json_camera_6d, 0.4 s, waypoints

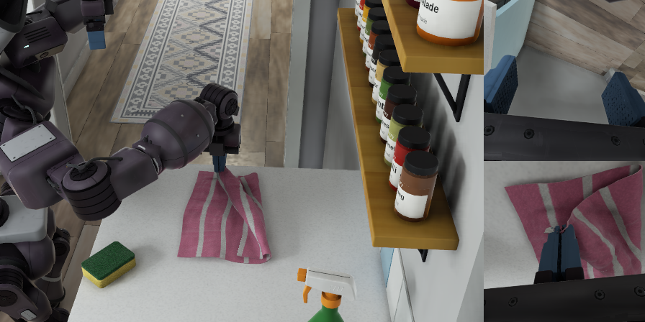R -52 7 1550, 0 80 60, 99 7 -10, 1. L -364 -317 1643, -1 81 59, -20 -58 79, 94. Camera 990, 1 -81 -59
{"right": {"position": [-0.052, 0.007, 1.550], "rotation": [0.121, -0.592, 0.797, 0.993, 0.072, -0.097], "gripper": 0.001}, "left": {"position": [-0.364, -0.317, 1.643], "rotation": [-0.979, 0.112, -0.168, -0.202, -0.581, 0.788], "gripper": 0.094}}

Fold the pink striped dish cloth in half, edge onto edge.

{"right": {"position": [-0.057, 0.012, 1.555], "rotation": [0.143, -0.589, 0.796, 0.990, 0.084, -0.115], "gripper": 0.004}, "left": {"position": [-0.365, -0.317, 1.643], "rotation": [-0.979, 0.113, -0.167, -0.202, -0.581, 0.788], "gripper": 0.094}}
